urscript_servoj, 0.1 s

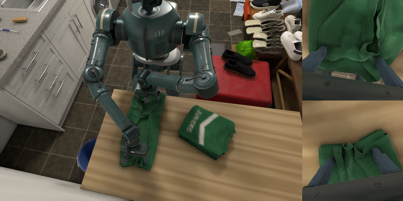R joints 89 -3 -112 49 -90 62 55, 620 17 849, 29 2 -96, 1 -100 -1, 83. L joints 96 13 -112 123 -97 70 111, 277 10 851, 0 0 -100, 2 -100 0, 108. Torso joints 365. Base. Camera 759 190 1738, -46 -16 -87, -19 98 -8
servoj([1.5584, -0.0476, -1.9492, 0.8594, -1.5702, 1.0847, 0.9544]) # right
rq_move(63) # right
servoj([1.6722, 0.2305, -1.9482, 2.1505, -1.6857, 1.2172, 1.9407]) # left
rq_move(6) # left
set_torso([0.365])
set_base([0.000, 0.000, 0.0000])

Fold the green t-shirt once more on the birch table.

servoj([1.5491, -0.0505, -1.9525, 0.8528, -1.5739, 1.0777, 0.9537]) # right
servoj([1.6596, 0.2289, -1.9594, 2.1463, -1.7048, 1.2094, 1.9443]) # left
